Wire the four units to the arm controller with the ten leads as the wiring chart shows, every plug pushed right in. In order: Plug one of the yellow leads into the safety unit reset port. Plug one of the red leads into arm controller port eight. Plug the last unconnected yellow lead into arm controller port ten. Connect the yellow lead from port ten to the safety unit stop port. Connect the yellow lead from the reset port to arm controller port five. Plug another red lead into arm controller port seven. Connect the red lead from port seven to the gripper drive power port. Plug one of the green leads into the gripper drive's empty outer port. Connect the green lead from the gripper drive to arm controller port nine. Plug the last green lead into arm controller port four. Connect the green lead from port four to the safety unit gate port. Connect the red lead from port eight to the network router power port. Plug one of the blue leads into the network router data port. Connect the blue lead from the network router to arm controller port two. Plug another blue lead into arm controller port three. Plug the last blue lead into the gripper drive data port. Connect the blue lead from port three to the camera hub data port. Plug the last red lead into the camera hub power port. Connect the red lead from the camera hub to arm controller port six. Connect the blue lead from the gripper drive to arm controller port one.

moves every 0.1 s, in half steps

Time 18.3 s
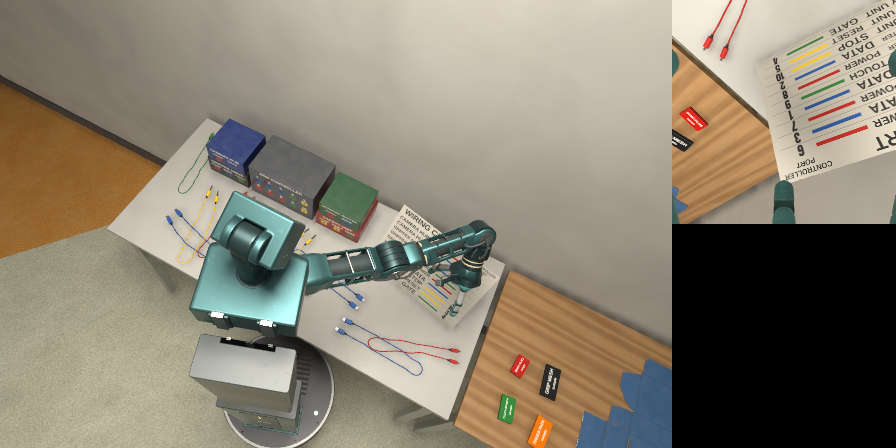C561 R613815371500600500515500599148t500416653i573542653m427542653e553762369

hold
R502496502504500502500t500506500i495497500m505497500
R504490504510498504500t500512500i490494500m510494500
R506498512518500504500t500511500i490494500m510494500
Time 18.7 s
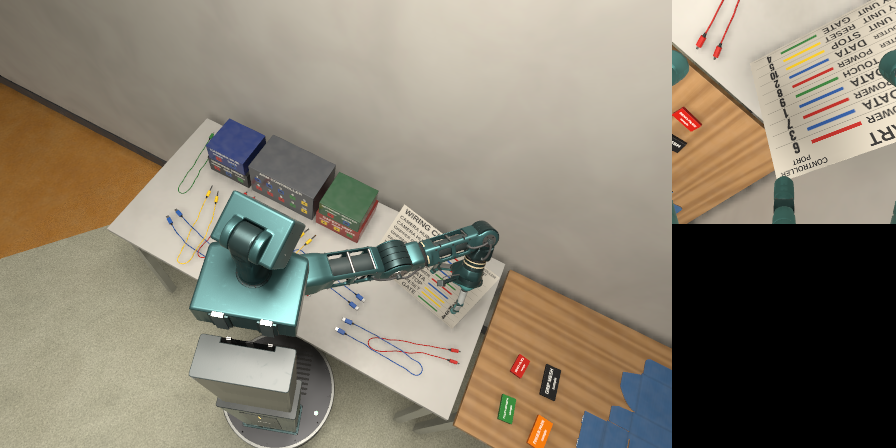C561 R614814372498600505515495599134t500424653i565538653m435538653e554760369

R505518526524504503500t500509500i491495500m509495500
R499544538528508501500t500506500i491495500m509495500
R493568548532514499500t500505500i491495500m509495500
R485584552530516497500t500505500i491495500m509495500
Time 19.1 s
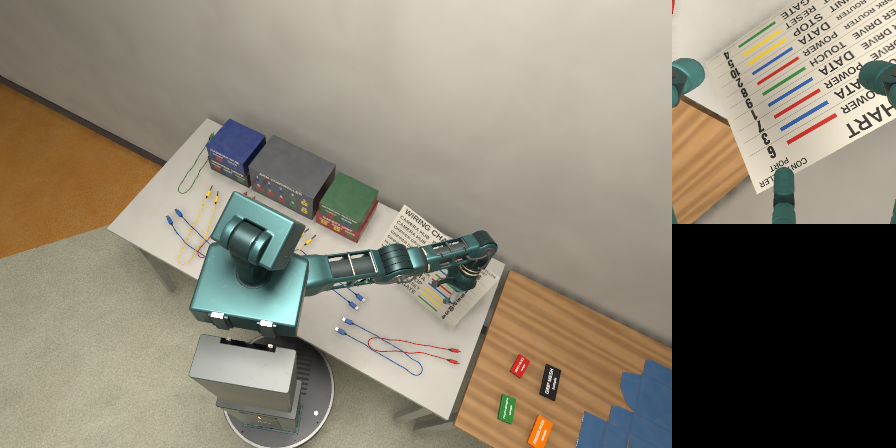C561 R613823380498597524521477595115t500432653i556532653m444532653e554760366

R479586552528518497500t500507500i491495500m509495500
R469586553526518499500t500508500i490495500m510495500
R461580551526520499500t500508500i490494500m510494500
R451578549524520499500t500508500i490494500m510494500
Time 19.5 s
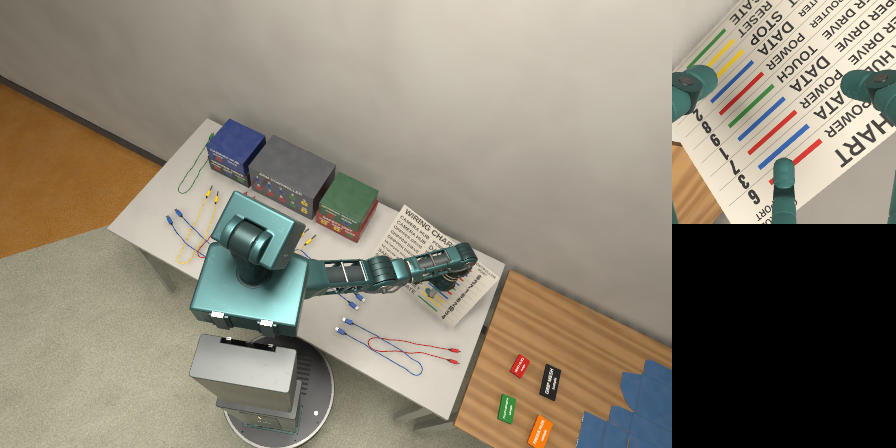C561 R606844393505590544535457583090t500442653i544525653m456525653e547778365

R443576545524520499500t500508500i490494500m510494500
R437570543524520499500t500508500i490494500m510494500
R427564542522520502500t500508500i489494500m511494500
R421558540520520502500t500511500i489494500m511494500
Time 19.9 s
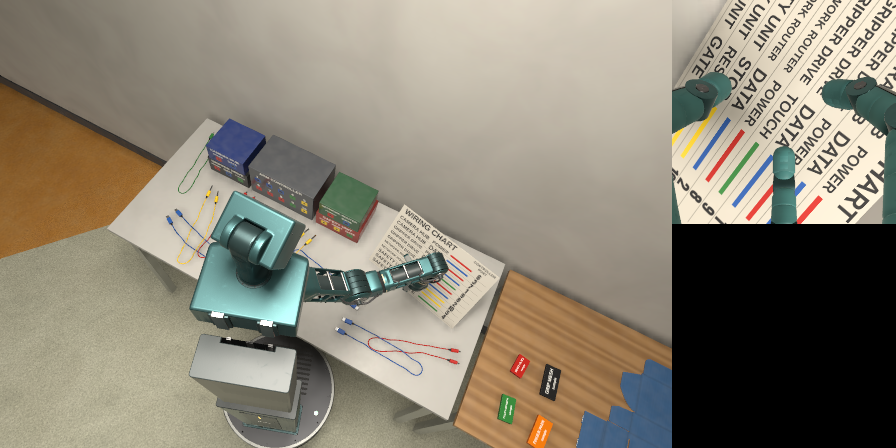C561 R592858403512581557547445569065t500452653i532519653m468519653e532799363

R415552538518520502500t500512500i489493500m511493500
R411546536518520502500t500512500i489493500m511493500
R409540534518520504500t500513499i494497499m506497499
R407536534516520504500t500513499i494497499m506497499
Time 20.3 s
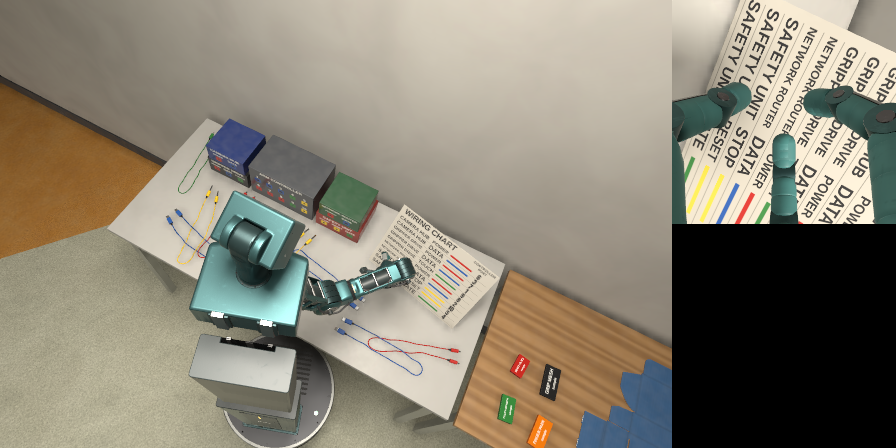C561 R573868411521574564558438553038t500467653i521512653m479512653e512814360

R405532532514520504500t500513500
R403528530514522506500t500502500i496498499m504498499
R403524530514522508500t500508497i485492494m515492494
R401522530512520508500t500504500i499500501m501500501
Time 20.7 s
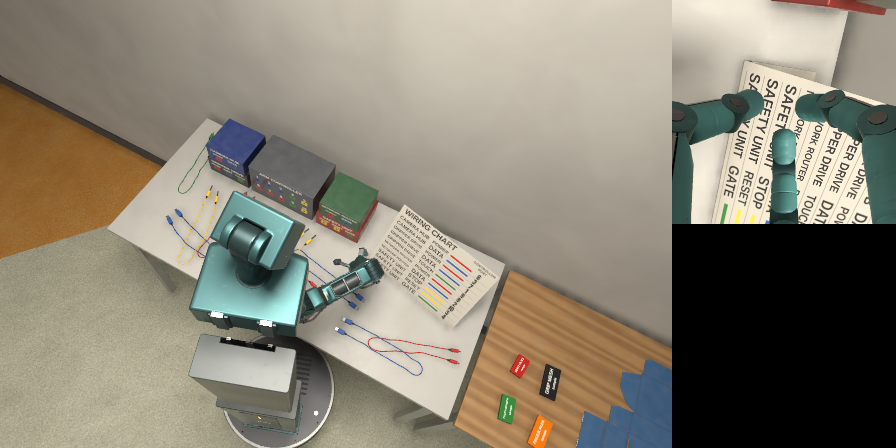C561 R552873418528569567568436537018t500477651i513507650m487507650e492822355

R399520530512520508500t500509498i493496497m507496497
R399518528510520508500t500515494i487493492m513493492
R401518528510518510500t500499500i503502501m497502501
R401516528510518512500t500495503i509505504m491505504
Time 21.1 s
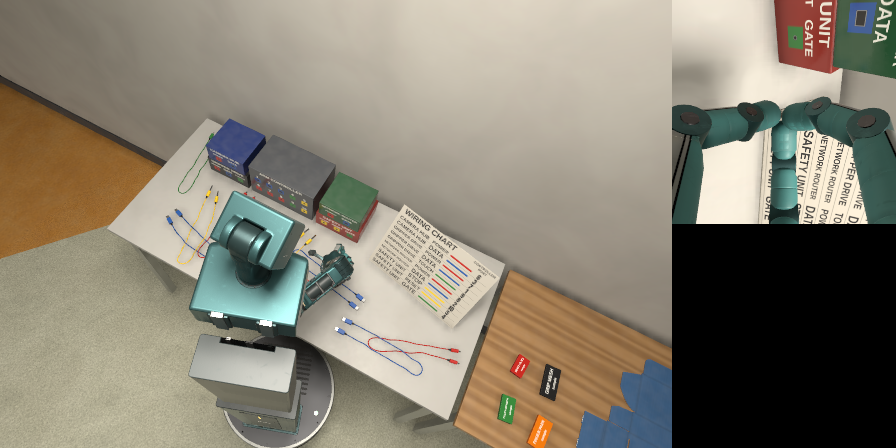C561 R530877424534566567576439521007t500485649i509505648m491505648e476824347

R401516526510518510500
R399518526510518510500
R399520526512516512500m498501501
R401522528512516512500
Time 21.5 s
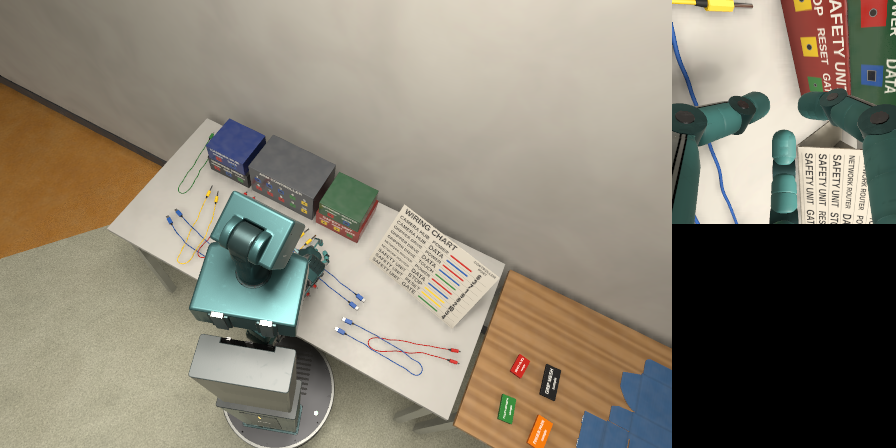C561 R511880429538564566582443508024t500479653i518510652m482510652e469824337

R401524528514518512500
R405528532516520512500
R407534534518520514500
R419536538518520512500
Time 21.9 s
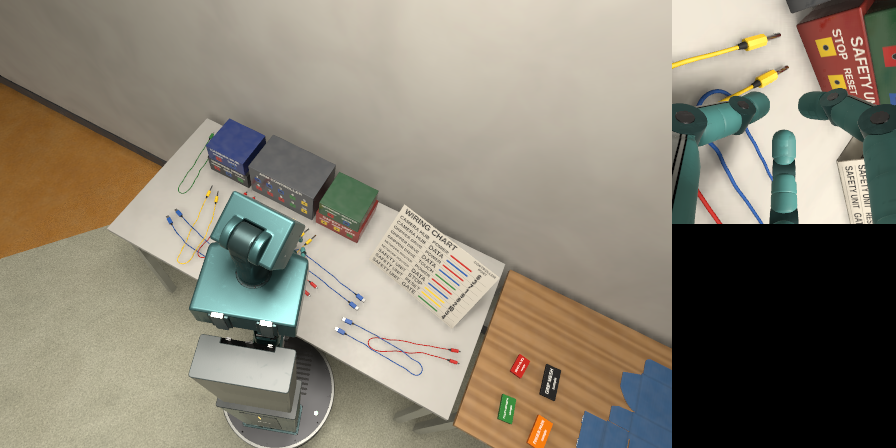C561 R488887437544560567587452486025t500479653i518510652m482510653e472823333

R435538537518520512500
R457534535514516510500
R479528528508512506500
R492516520504508502500
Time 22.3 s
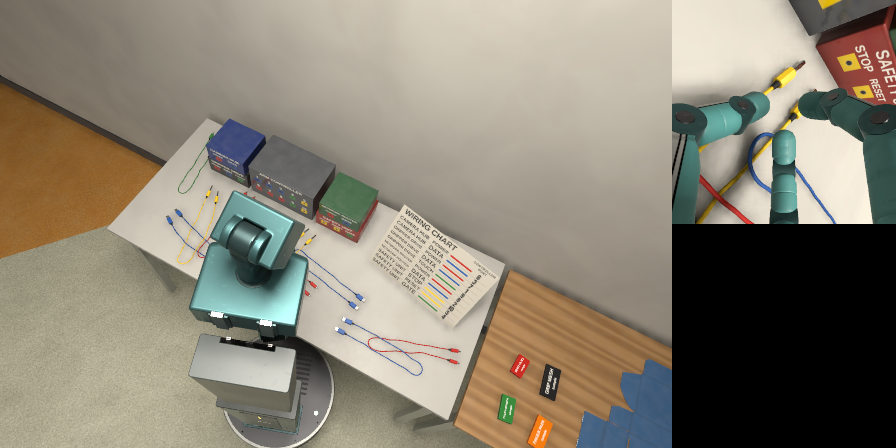C561 R480894444549556566586459471025t500479653i518510652m482510653e475824341

R498506508502502500500
hold
hold
hold
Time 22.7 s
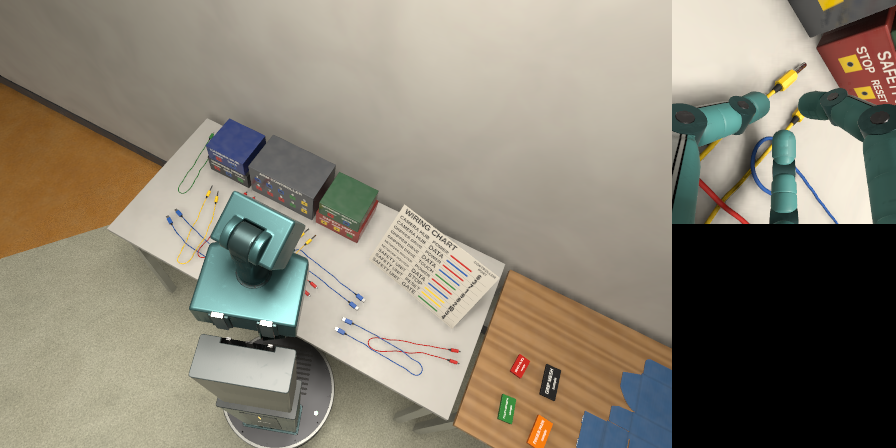C561 R480894444549556567586459471025t500479653i518510652m482510653e474824342

hold
hold
Re500510494
R500498500e502518490
Re502522488
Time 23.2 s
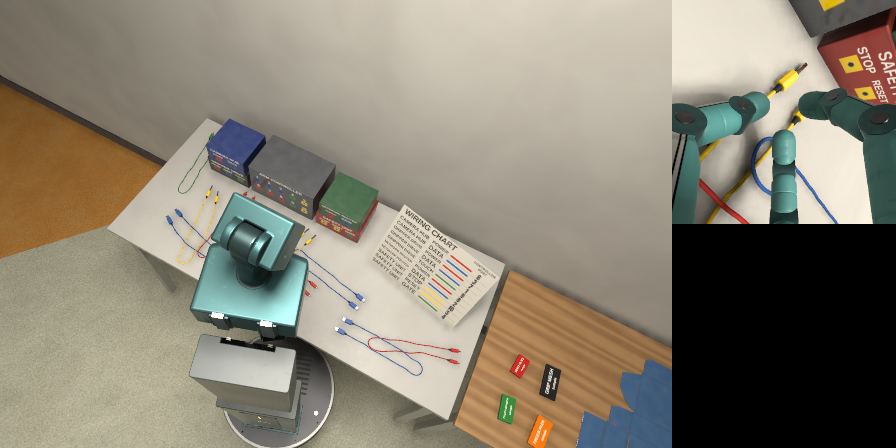C561 R480894444549556567586459471025t500479653i518510652m482510653e474826341

Re502524488
Re502528488
Re502532488
Re502534488
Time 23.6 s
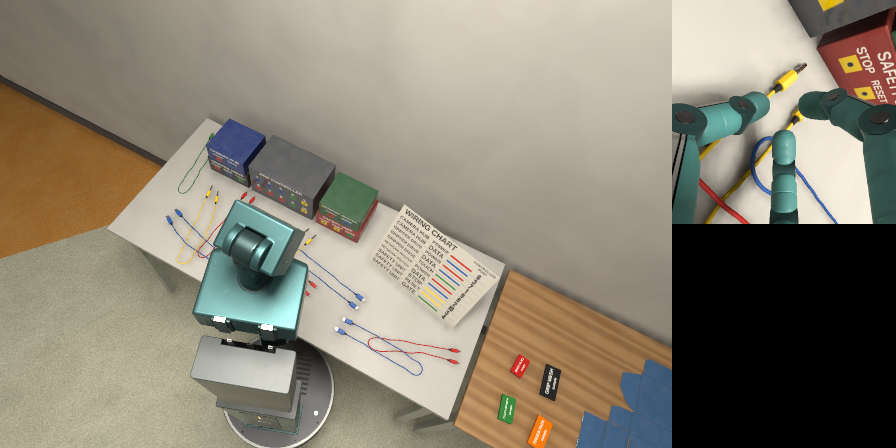C561 R480894444549556567586459471025t500479653i518510652m482510653e475832339

Re502538488
Re502540488
Re502540490
Re502540492
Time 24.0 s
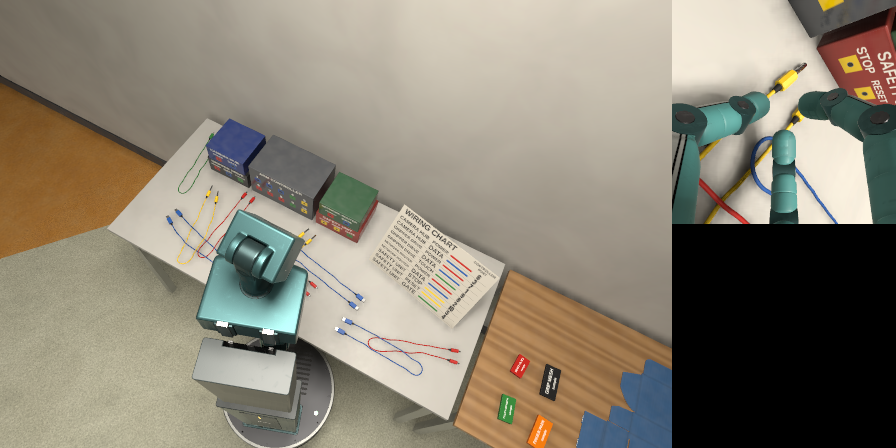C561 R480894444549556567586459471025t500479653i518510652m482510653e475841336

Re502540494
Re500540494
Re500540496
Re500540498
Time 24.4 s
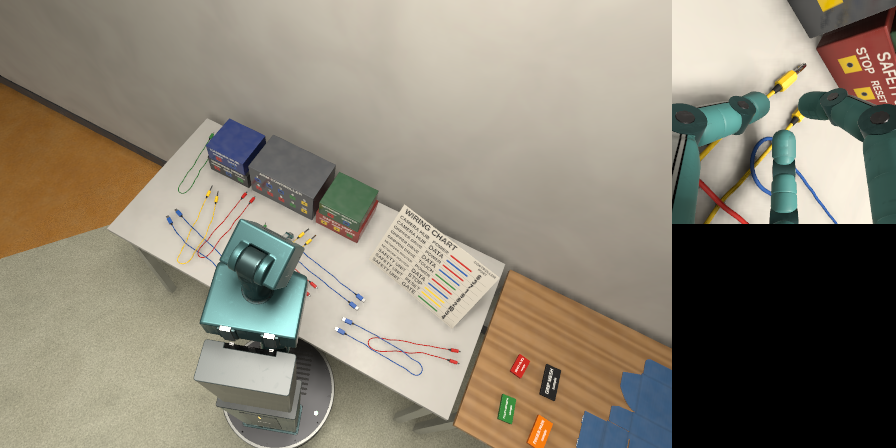C561 R480894444549556567586459471025t500479653i518510652m482510653e475849335

Re500540498
Re500540500
Re500540502
Re500540502
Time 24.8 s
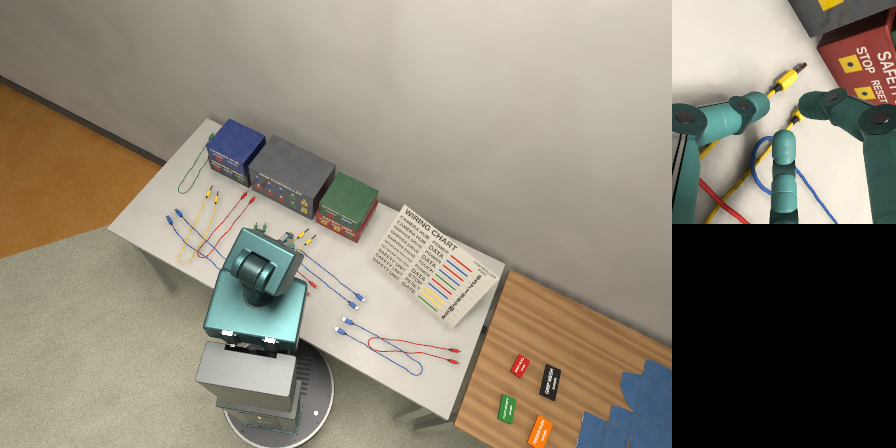C561 R480894444549556567586459471025t500479653i518510652m482510653e475858335

Re500534504
Re500526504
R500502500e500520502
Re500514502
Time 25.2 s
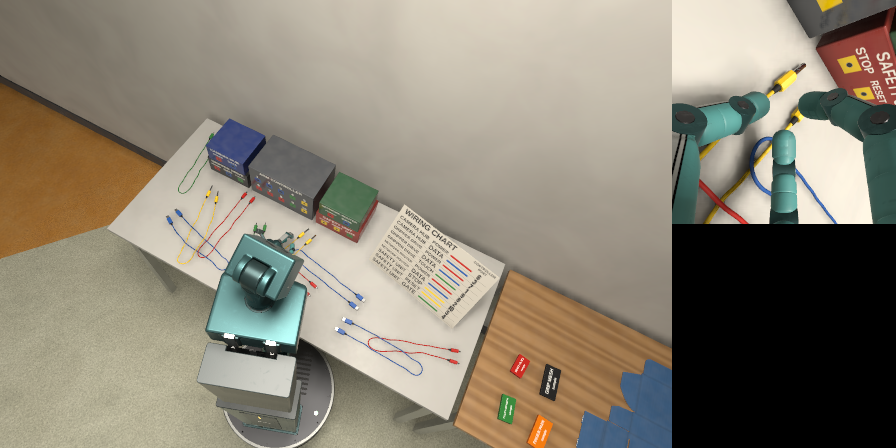C561 R480894444549556567586459471025t500479653i518510652m482510653e475864336

hold
hold
hold
hold
R510506512500506500500
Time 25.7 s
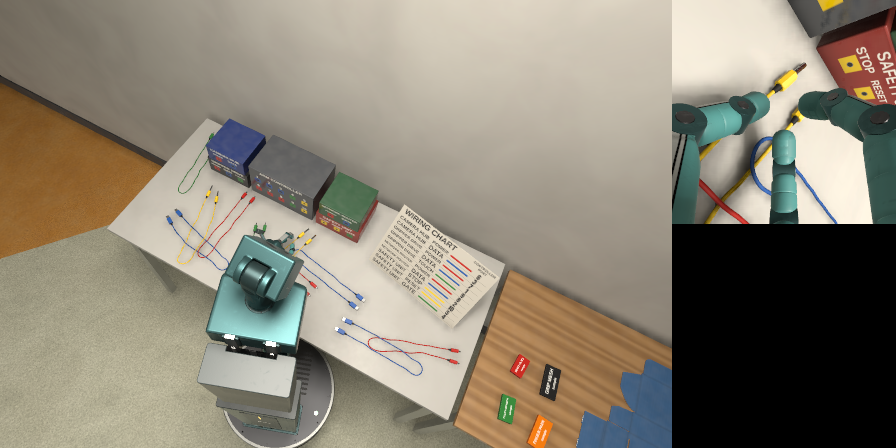C561 R480894444549556567586459471025t500479653i518510652m482510653e475865336

R523512526500510500500
R529516537500512500500
R533518539500514500500
R531516537500514500500
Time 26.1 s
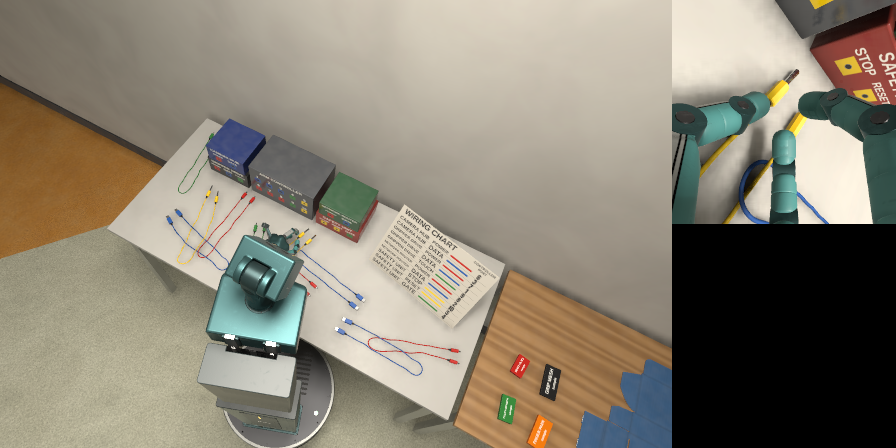C561 R486897451555556562583459463025t500479653i518510652m482510653e474866343

R527514531500512500500
R518516522
R510520510500502500500
R506520504
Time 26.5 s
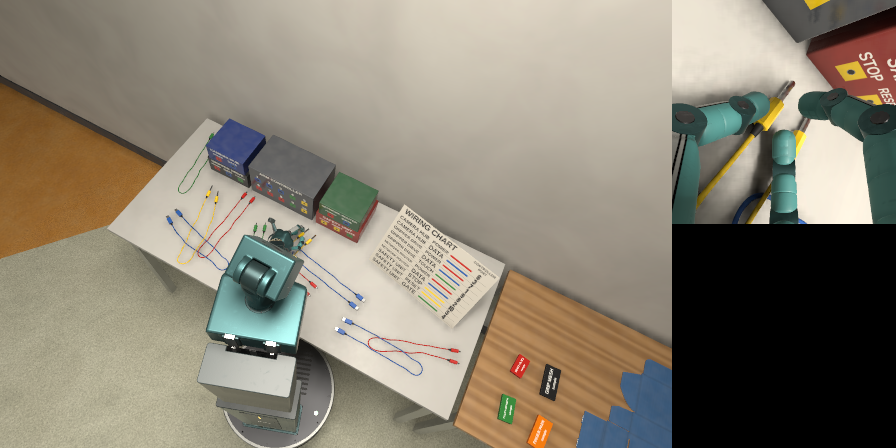C561 R490901456559556559581458459025t500479653i518510652m482510653e474866349

R504518504
R502512504
hold
Rt500499500
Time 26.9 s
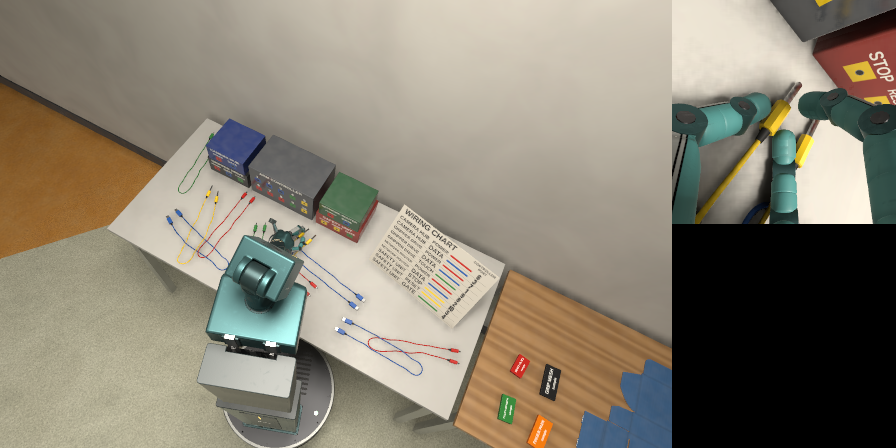C561 R491903456559556559581459459024t500480652i518510652m482510652e474866349

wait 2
R500502498t500498500
R500502498500502500500
R500504500
R500506500t500498501
Rm499501500
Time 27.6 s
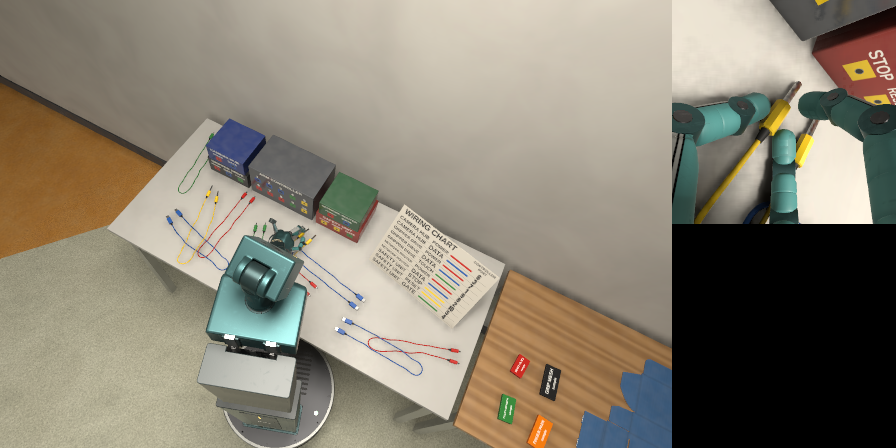C561 R491903456559555559581459458024t500480652i518510652m483510652e474866349

hold
R500506500t500500501i498499500m502499500
Rt500503501i496498500m503498500
hold
